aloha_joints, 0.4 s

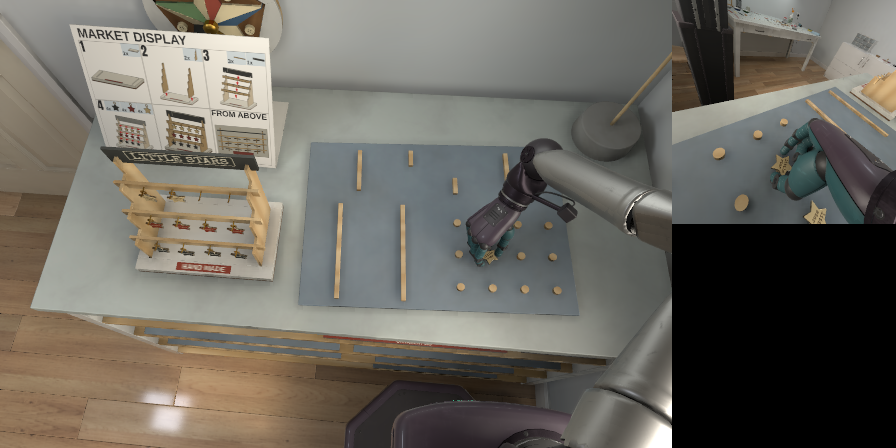R joints 36 94 50 65 -40 79 -108, 467 -34 25, -26 -17 -95, -57 82 1, 17, tips 15 25 124, 15 69 125, 6 44 74, -10 40 66, -22 39 60. Torso joints 896. Base. Camera 122 230 988, 38 7 -92, 9 -100 -4
[0.622, 1.637, 0.878, 1.135, -0.699, 1.384, -1.885, 0.17, 0.015, 0.025, 0.124, 0.015, 0.069, 0.125, 0.006, 0.044, 0.074, -0.010, 0.040, 0.066, -0.022, 0.039, 0.060, 0.896, 0.000, 0.000, 0.000]

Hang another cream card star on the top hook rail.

[0.622, 1.637, 0.878, 1.136, -0.699, 1.384, -1.885, 0.11, 0.015, 0.026, 0.124, 0.015, 0.060, 0.125, 0.006, 0.044, 0.074, -0.010, 0.040, 0.066, -0.021, 0.039, 0.059, 0.896, 0.000, 0.000, 0.000]
